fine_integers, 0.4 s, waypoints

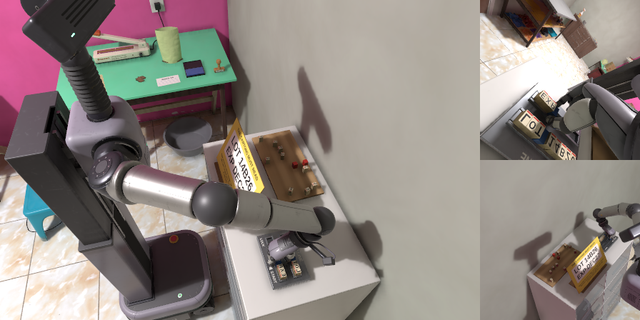R 434 -356 38, -1 0 -100, -100 0 1, 12, tips 13 22 104, 12 57 106, 6 37 55, -8 35 49. Base. Camera 264 -672 899, 14 63 -76, 97 -23 -2
43356,-35601,3784,22182,-22198,-160,1216,1259,2208,10419,1249,5661,10566,570,3708,5519,-822,3470,4882,0,0,0

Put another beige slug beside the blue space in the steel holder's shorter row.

43375,-35570,4485,22183,-22198,-159,1253,1259,2108,10419,1213,5738,10562,570,3494,6054,-821,3386,5500,-24,-2,0
